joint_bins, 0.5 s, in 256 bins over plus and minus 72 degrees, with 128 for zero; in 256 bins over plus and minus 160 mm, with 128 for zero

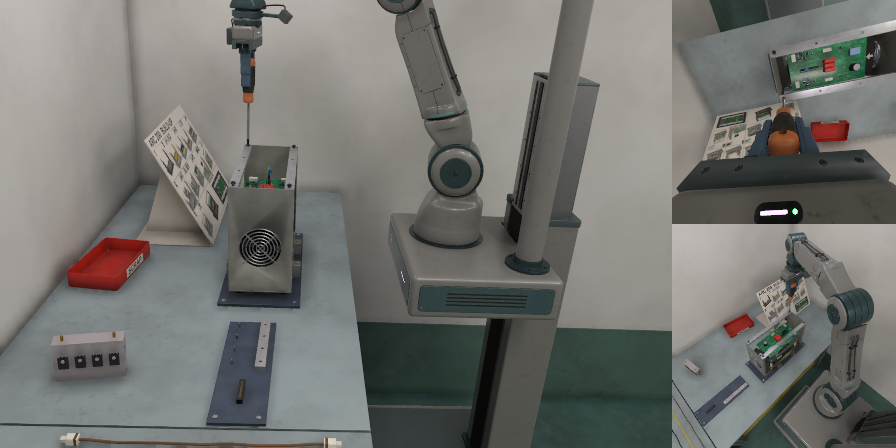R joints 11 17 -14 80 4 84 162, 520 -184 406, 0 0 -100, 12 99 0, 31. Torso joints 505. Base. Camera 388 1250 639, -6 -92 -38, -100 4 6

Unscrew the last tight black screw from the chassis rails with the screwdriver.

132 128 133 129 126 127 91 50 128 128 128 128
